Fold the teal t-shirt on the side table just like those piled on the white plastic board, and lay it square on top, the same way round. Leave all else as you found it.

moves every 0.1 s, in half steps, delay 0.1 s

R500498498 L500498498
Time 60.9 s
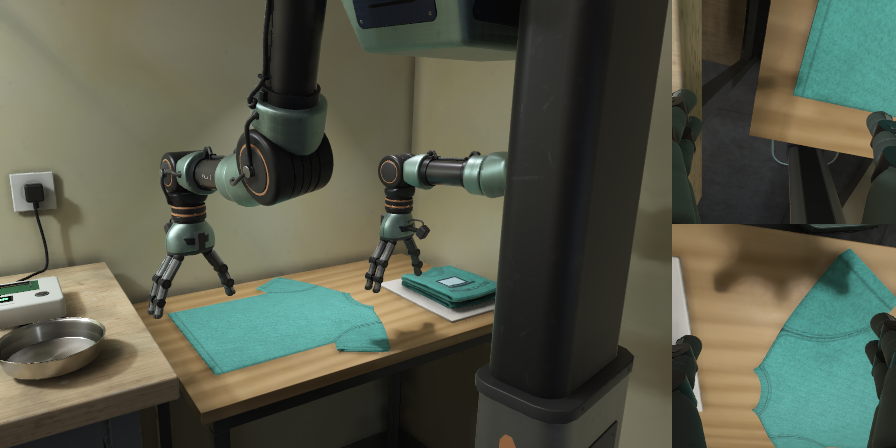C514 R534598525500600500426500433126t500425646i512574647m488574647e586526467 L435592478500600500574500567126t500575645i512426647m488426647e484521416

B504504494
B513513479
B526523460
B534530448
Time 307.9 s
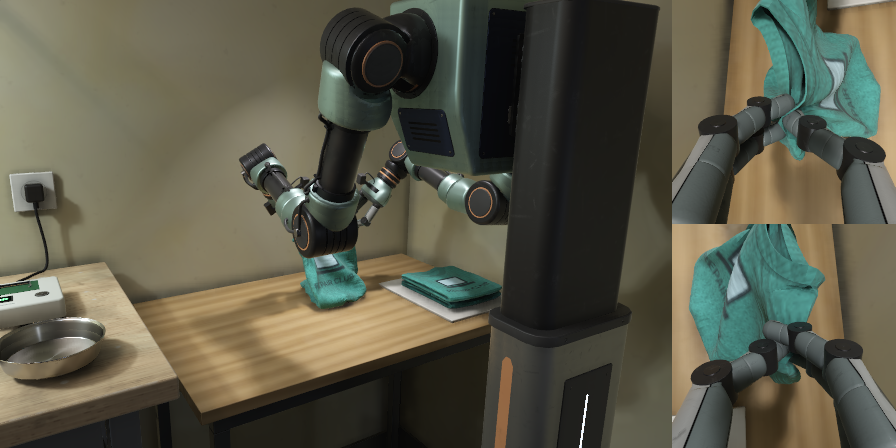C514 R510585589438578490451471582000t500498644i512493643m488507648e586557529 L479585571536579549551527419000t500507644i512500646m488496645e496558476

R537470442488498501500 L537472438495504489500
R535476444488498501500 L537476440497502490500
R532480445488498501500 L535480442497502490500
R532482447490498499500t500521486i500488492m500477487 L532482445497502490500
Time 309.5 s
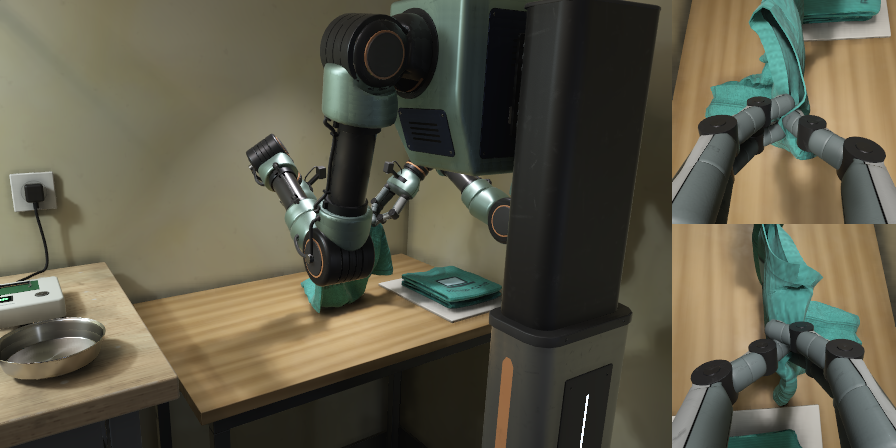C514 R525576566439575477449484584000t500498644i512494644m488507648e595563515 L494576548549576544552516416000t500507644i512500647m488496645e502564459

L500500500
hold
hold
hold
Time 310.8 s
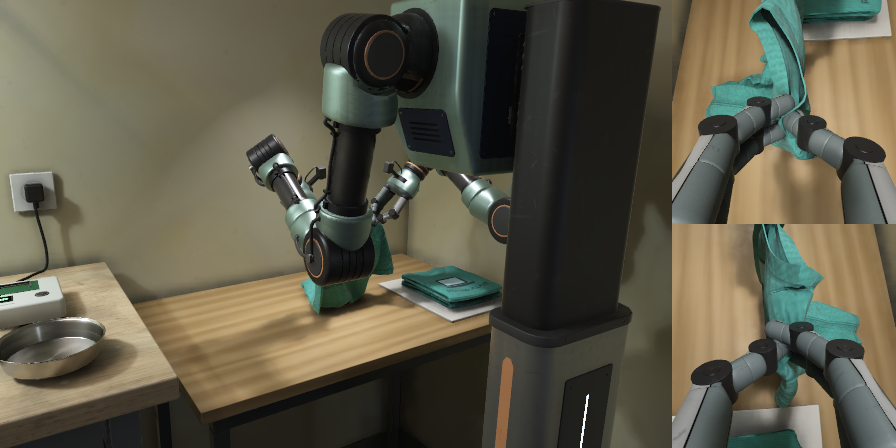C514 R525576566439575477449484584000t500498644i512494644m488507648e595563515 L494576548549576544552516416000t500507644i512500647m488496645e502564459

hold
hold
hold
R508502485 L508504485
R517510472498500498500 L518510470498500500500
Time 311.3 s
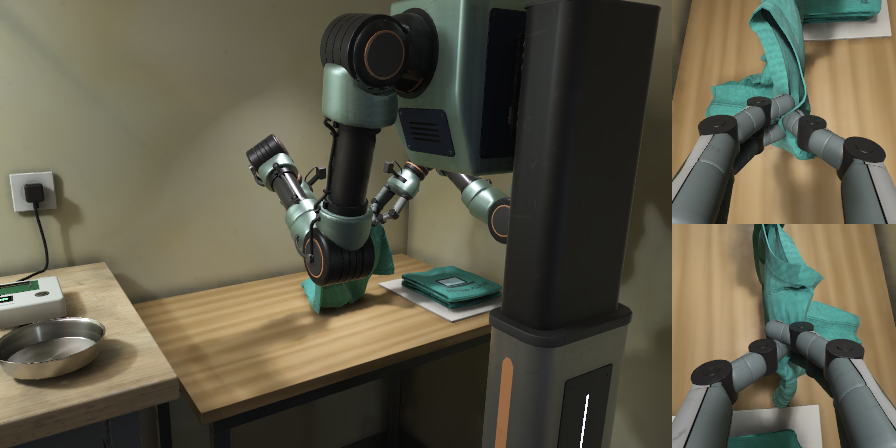C514 R525576566439575477449484584000t500498644i512494644m488507648e595563514 L494576548549575544552516416000t500507644i512500647m488496645e502565458

R525516459 L525514459498500498500
R527516455496500500500 L527516455498500498500
R530520451 L528520451498500498500
R532524449496500500500 L530524447496500498500
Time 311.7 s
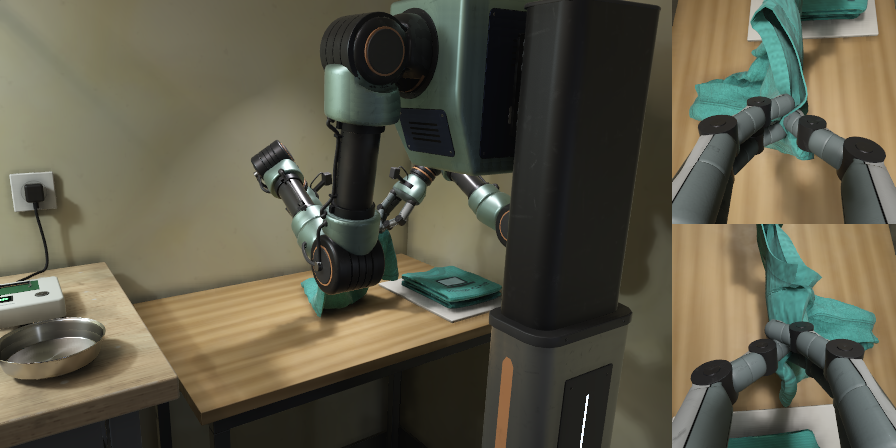C514 R530580558439575475449486585000t500498644i512494644m488507648e600565505 L499580540549576543552514416000t500507644i512500647m488496645e507566449

R532528445496498498500 L532528445
R533530443496498498500 L533530443496500496500
R535534444496500500500 L533534441
R534538446496500500500 L533538443496500498500
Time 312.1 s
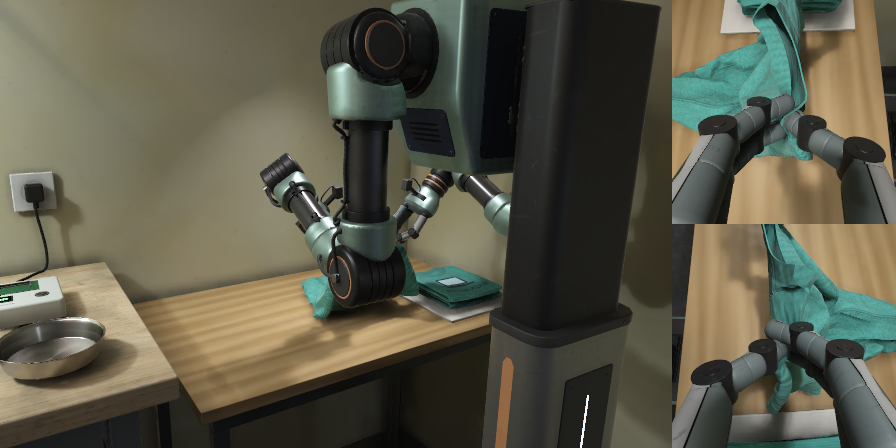C514 R536586547440575473448489585000t500498644i512494644m488507648e606566493 L506586529551575542552511416000t500507644i512500647m488495645e514566437

R532544447496500498500 L532542447496500498500
R530546449496500498500 L530548449496502498500
R530552451496500498500 L528552453496500500500
R528556453498500496500 L525556455496500500500
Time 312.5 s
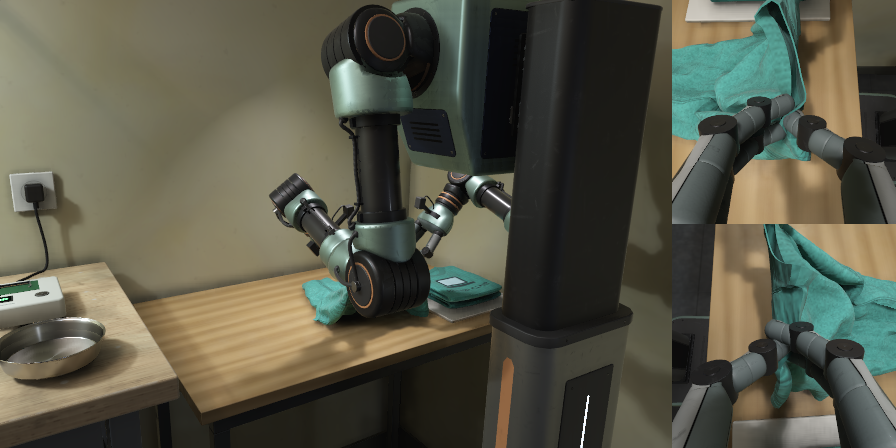C514 R543595537441575471448492585000t500498644i512494644m488507648e613564482 L512595518552576539552508415000t500507644i512500647m488495645e521564426

R525556459498500496500 L525556461496500502500
R522558462 L520558462496500502500
R522558466498500498500 L520556466496500502500
R520556470498500496500 L518556470496500502500
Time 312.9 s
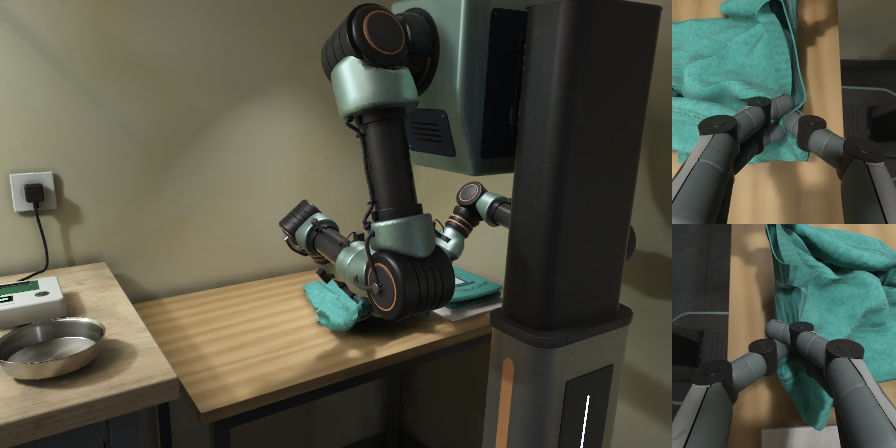C514 R548607528443576470448494585000t500498644i512494644m488507648e618562474 L517607510552577537552506415000t500507644i512500647m488495645e527561419

R517552474 L515552474496500502500
R515548476 L513550475
R513542477500500498500 L510542479498500500500
R512536481 L510536483496500500500
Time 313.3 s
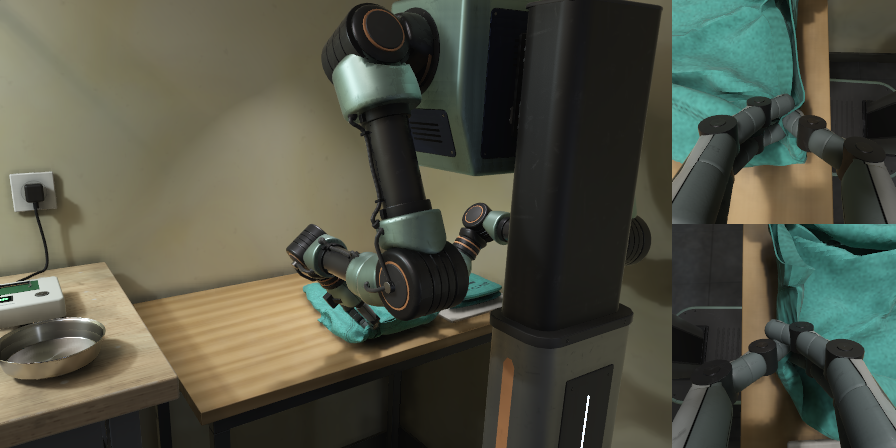C514 R551618523444577470448495585000t500498644i512494644m488507648e621560471 L520618505551578536552504415000t500507644i512500647m488495645e529559416

R507520489498500498500 L505520491
hold
R500500500
hold
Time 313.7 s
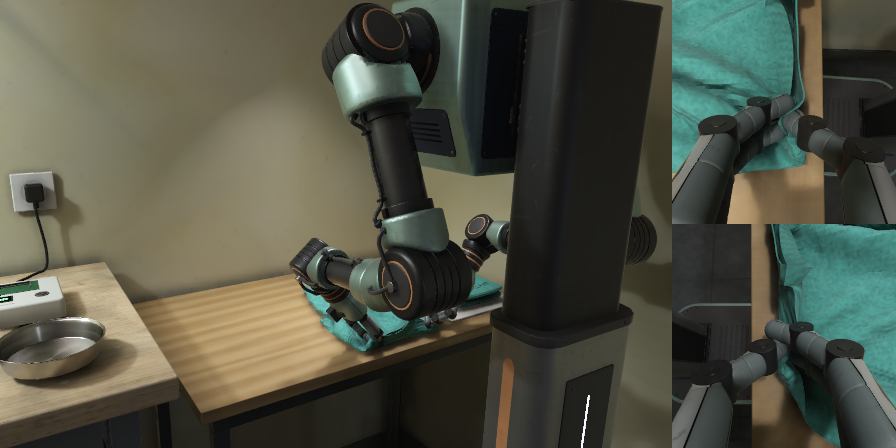C514 R553622521445577469448497585000t500498644i512494644m488507648e621560470 L521622503551579534552503415000t500507644i512500647m488495645e530559416

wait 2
R500498502
R498500502 L500500502
hold
R500500500
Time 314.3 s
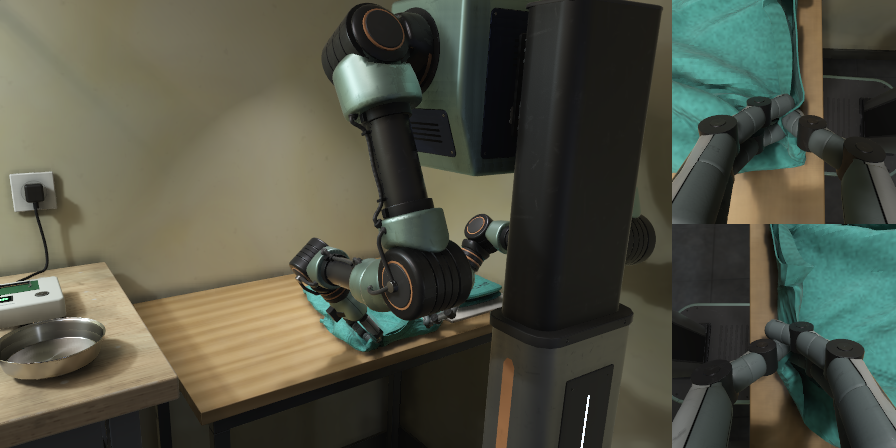C514 R552622521445577469448497585000t500498644i512494644m488507648e621560471 L520622503551579534552503415000t500507644i512500647m488495645e530559416

hold
hold
R502498500t500508496i500499499m500489495 L500498498t500477486i500519488m500516491
Rt500497499i500510501m500499497 L500498496t500491494i500503495m500504496
R502500498t500484501i500522503m500510498 L501500494t500509500i500486499m500489500
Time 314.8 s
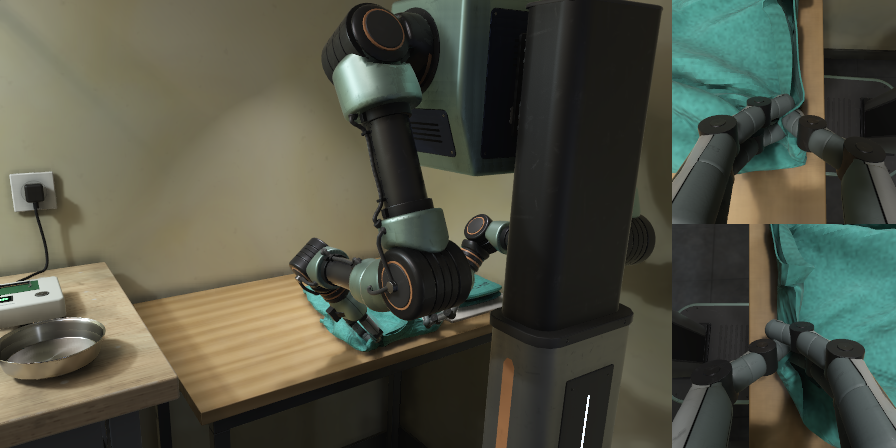C514 R552622521445578469448497585000t500498644i512495644m488507648e621560471 L520622503551579534552503415000t500507644i512499646m488495645e530559416

R502502496498500498500t500480502i500520503m500513499 L501502494498500500500t500515501i500480500m500484501
R505502494496500498500t500478503i500519504m500514500 L503502494496500498500t500518502i500480501m500484502
R505500493496500498500t500487502i500516503m500508501 L505502493496500498500t500510501i500488501m500490501
R507500491t500496500m500503500 L507500491496500498500t500503501i500496501m500497501
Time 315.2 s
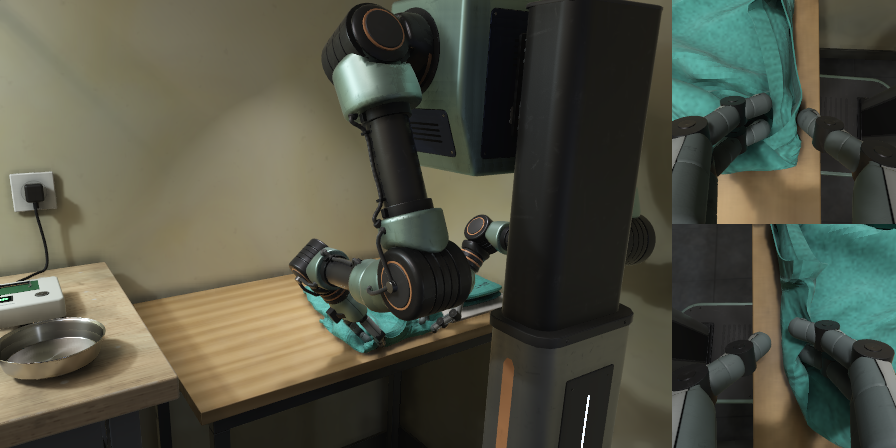C514 R553623520446578468447499585024t500477645i512515646m488521647e621560471 L521623502552579533552501415027t500523645i512479646m488479646e529559416

R507500489496500498500 L508498487
R508500487t500501500 L508498487496500498500
R508500485496500498500 L510500485496500498500
R508498483i500501500 L510500485496500498500
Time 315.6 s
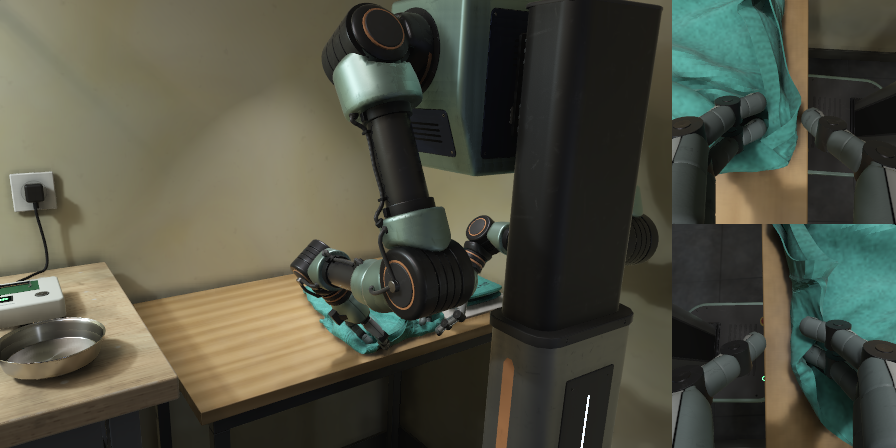C514 R555623518447578466448502585026t500477645i512520647m488522647e622559469 L523623499553579531552498415027t500522646i512479647m488479647e530559415

R510498485496500498500 L510498485
R510496487496500498500 L508496487496500498500
R507494489m500499500 L508494487
R505488491498500500500 L505488491
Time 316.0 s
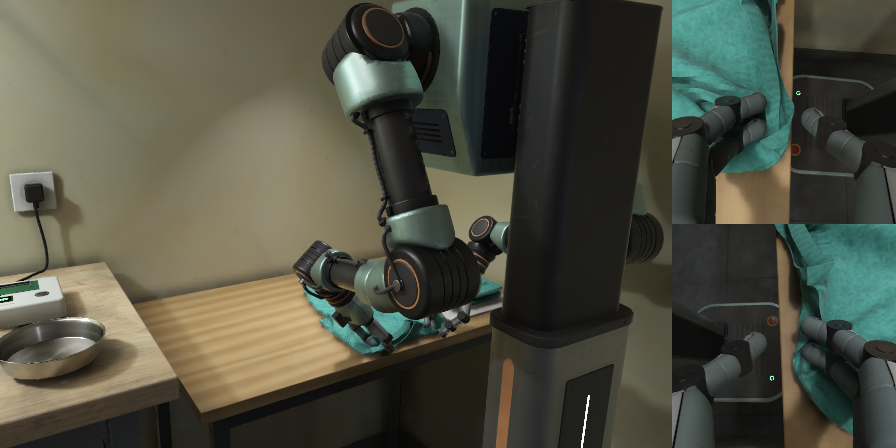C514 R557622515448578464448504585027t500478645i512521647m488522647e623558468 L524622496554579529552496415027t500522646i512479647m488479647e531558413

R505480493 L505480493
R502466498 L500466500
R497456506 L497456506
R492454515 L491454511
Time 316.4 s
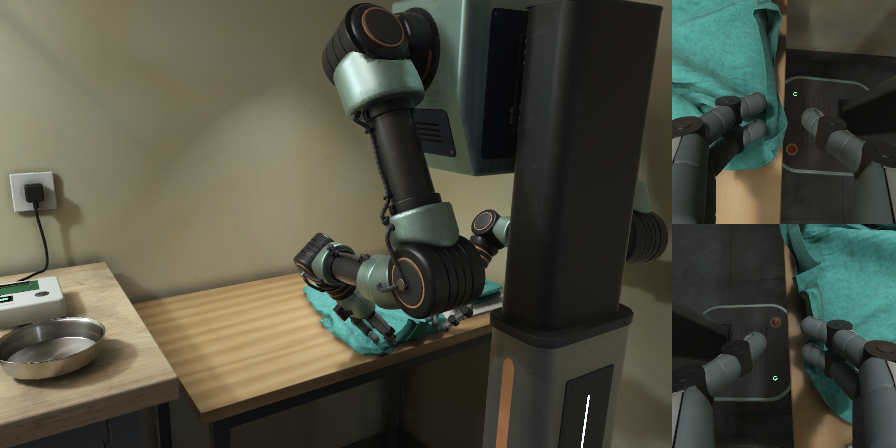C514 R557616515448578464448505585026t500478645i512521647m488521647e623558466 L524616496554579529552496415027t500522646i512479647m488479647e533557412

R490458521502500500500 L486458517500500502500
R489456527504500500500 L480456520502500502500
R488452531504500498500 L477452524504500502500
R486448537506500499500 L473448527504500504500
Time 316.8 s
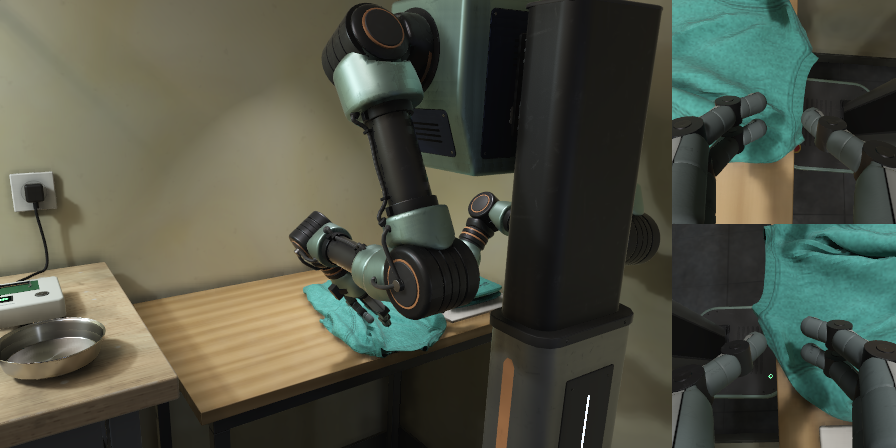C514 R555607520448579466448503585026t500478645i512521647m488521647e620559469 L521607500553579530552497415027t500522646i512479647m488479647e530558414

R483448540506500501500 L470446533504500504500
R481448546506500501500 L467446539504500504500
R478452552506500501500 L465450542504500504500
R476456556508500501500 L461458546503500506500
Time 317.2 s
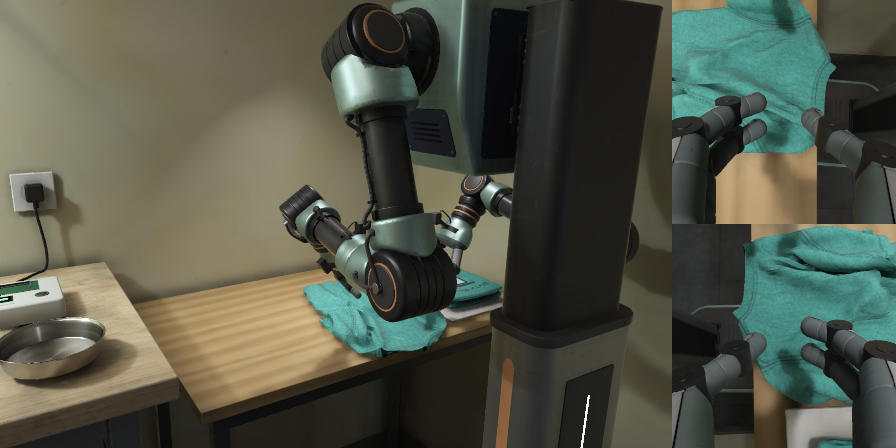C514 R551597529448580469448499585026t500478645i512521647m488521647e614563476 L514596507550580532553501415027t500522646i512479647m488479647e523562421

R475464558510500501500 L458464548505500509500
R473468561510500501500 L458470552505500509500
R473474563508500499500 L458474552505500507500
R473480563508500499500 L456480551505500507500
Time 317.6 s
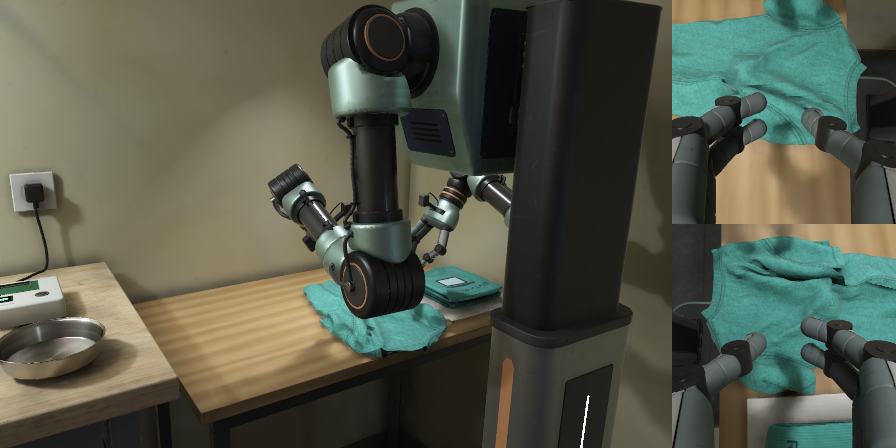C514 R546591540448581474448494585026t500478645i512521647m488521647e610565485 L506591517546582534552506415027t500522646i512479647m488479647e517565428

R473484559510500501500 L458484550505500507500
R473486557510500501500 L460486548505500507500
R476488552508500501500 L465488544505500507500
R481490544506502501500 L470492537503498506500
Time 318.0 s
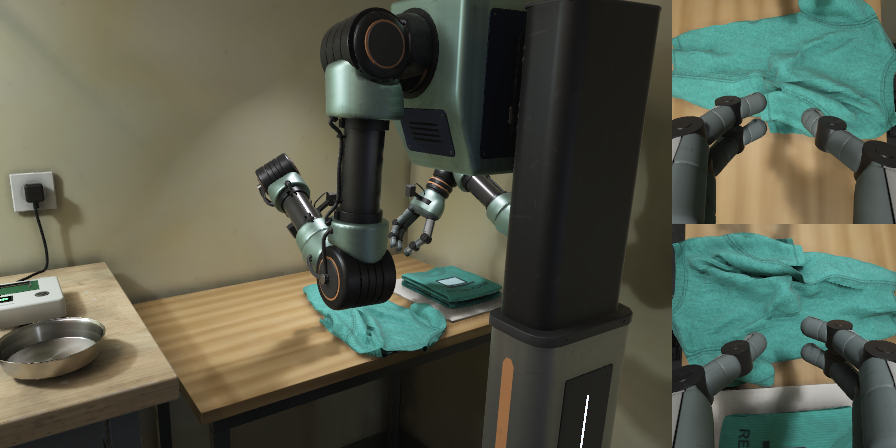C514 R539588554448583479448488584026t500478645i512521647m488521647e603566499 L496587528542582537552512415027t500522646i512479647m488479647e507566440

R484492536506502503500 L474494531
R492494521 L486496519502500502500
hold
hold
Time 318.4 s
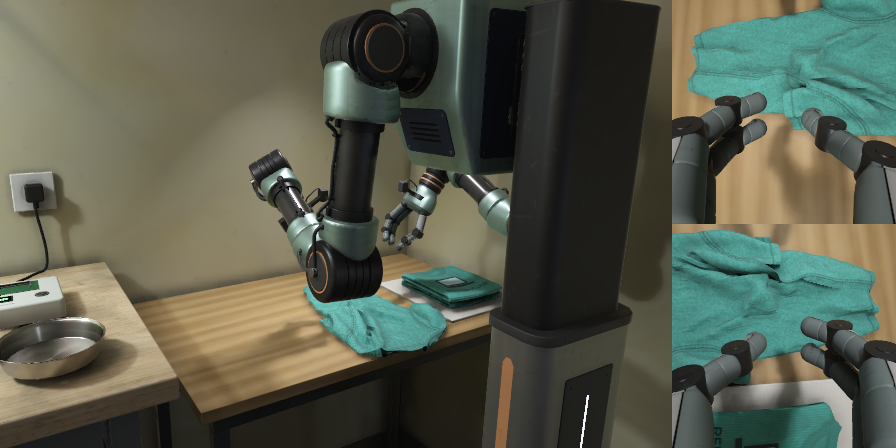C514 R537587560447583481448486585026t500478645i512521647m488521647e602566504 L492587533541583538552513415027t500522646i512479647m488479647e504566445

hold
hold
hold
R500500498
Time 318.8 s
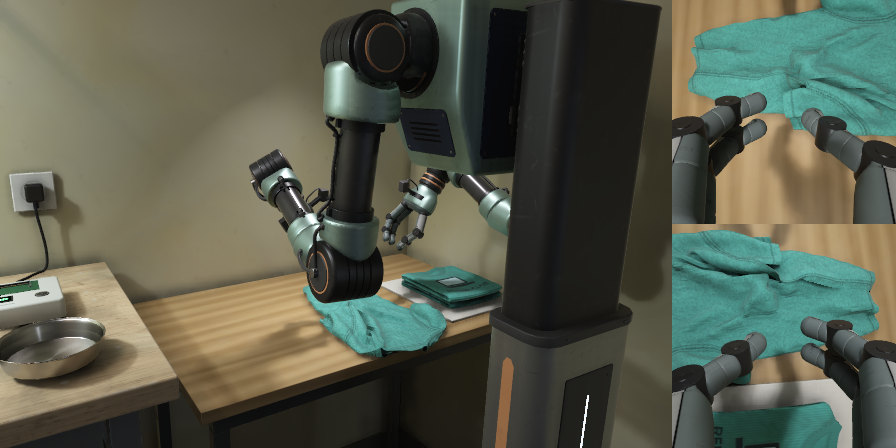C514 R537587559447583482448486585026t500478645i512521647m488521647e602566504 L493587533541583538552514416027t500522646i512479647m488479647e504566444

hold
hold
hold
R496502502504494500500t500502500i500498500m500498500 L500502498500500502500t500503500i500497500m500497500
R489506505510488503500t500506499i500496499m500496499 L502506498498498502500
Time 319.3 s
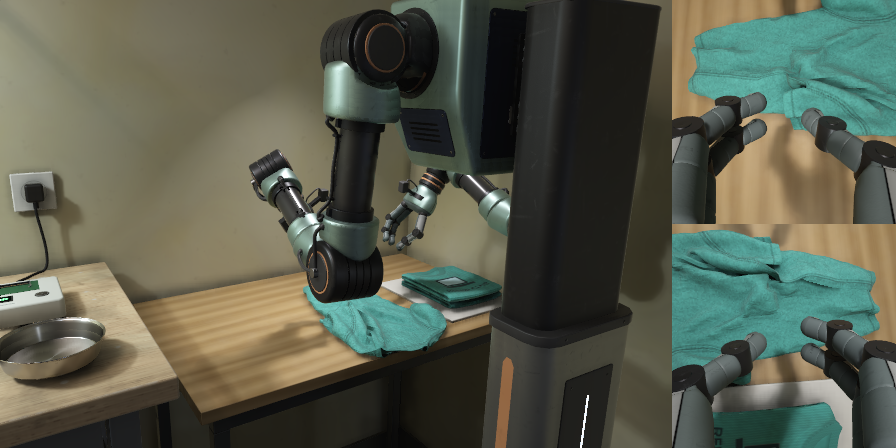C514 R537587559447583482448486584026t500478645i512521647m488521647e602566504 L492587533541583538552514416027t500522646i512479647m488479647e504566444

R485510510511484505500t500502500i500498500m500499500 L502510498
R481512510513482508500t500499500i500501500m500501500 L502512496498498500500
R479512512515482508500 L502514496496500502500
R479512512517480508500 L502514496496500502500
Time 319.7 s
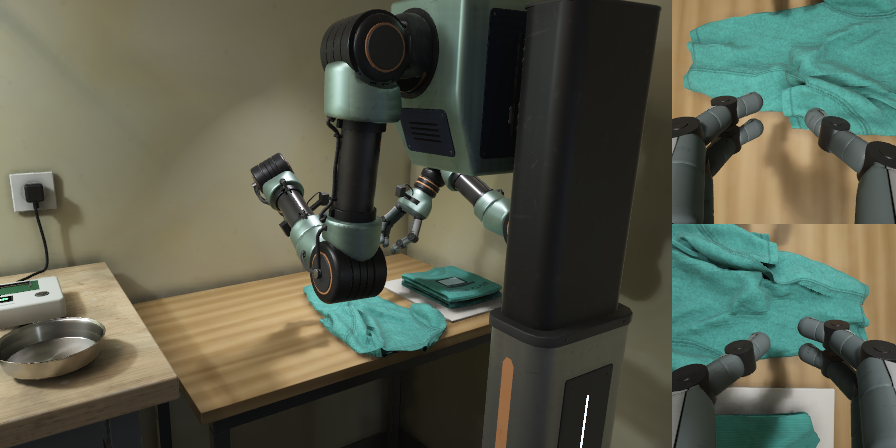C514 R532590562446582483438475575023t500479645i512520646m488520646e599565504 L493590532540584537552512416032t500525646i512476647m488476647e506566445

R476514513517478508500 L502514498496498502500
R474516515519476510500 L502516496
R474516515519476510500 L502518496496498502500
R474516515519476510500 L502518496496498502500
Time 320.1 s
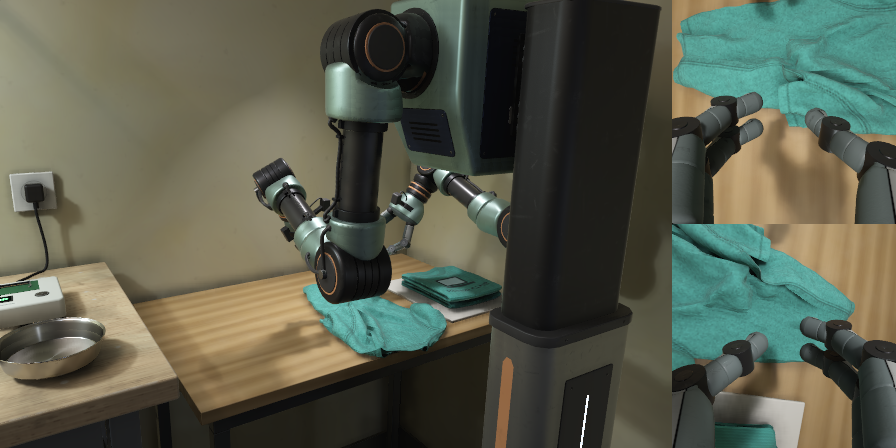C514 R527593565443581484429462560024t500479645i512520646m488520646e597565506 L493594532539585535553510416032t500525646i512476647m488476647e508566445

R470516517521474510500 L502518496496498502500
R470516517523472511500 L502520496496498504500
R470518517523472511500 L502522496496498504500
R470520517521472510500 L502520498496498502500
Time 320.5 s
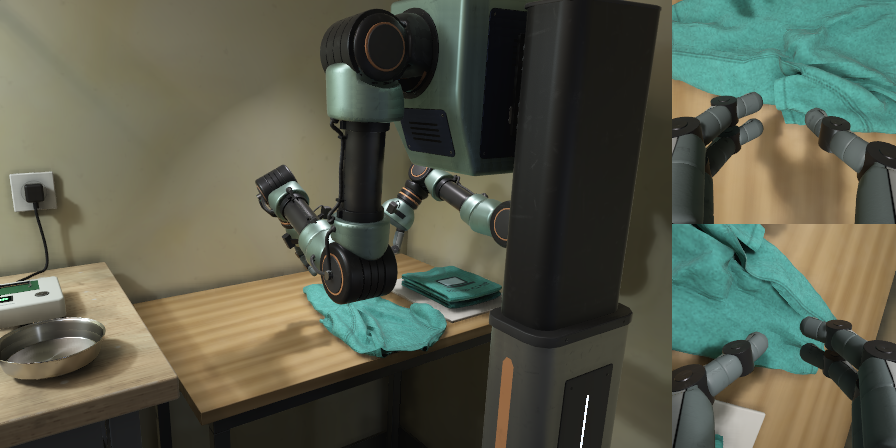C514 R521596568441579484423451541024t500479645i512520646m488520646e594564508 L493597531537587533554509416032t500525646i512476647m488476647e509566445

R468518518523472513500 L502520496496498502500
R468518518523472513500 L502520496496498502500
R470518519523472511500 L502520496496498502500
R470520519523470511500 L502520496494498501500
